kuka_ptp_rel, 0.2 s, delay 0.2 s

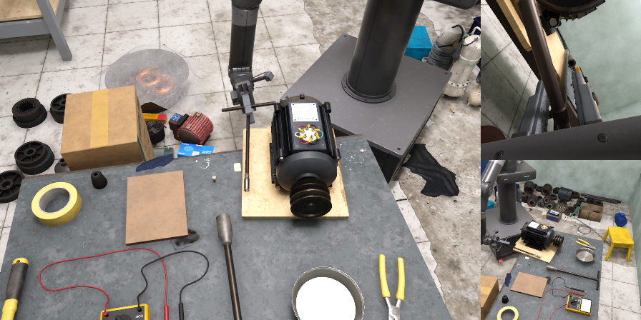R joints 46 111 -7 65 93 98 -76, 485 -194 24, 72 69 3, 11 -16 98, 28. Camera 1180 293 871, -50 -38 -78, -59 81 -1

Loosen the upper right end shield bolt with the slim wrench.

PTP_REL {A1 0.01, A2 0.11, A3 0.01, A4 -0.24, A5 0.01, A6 0.07, A7 0.15}
GRIP(0.0)
